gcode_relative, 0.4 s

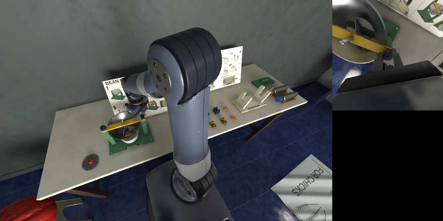R 423 113 190, -1 -1 -100, 65 -76 0, 27. Base. Camera 11 127 742, 58 -22 -79, -36 -93 0

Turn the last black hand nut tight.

G91 G1 X0.4 Y-0.2 Z-0.2 A0.0 B-0.4 C-48.1 S0.0
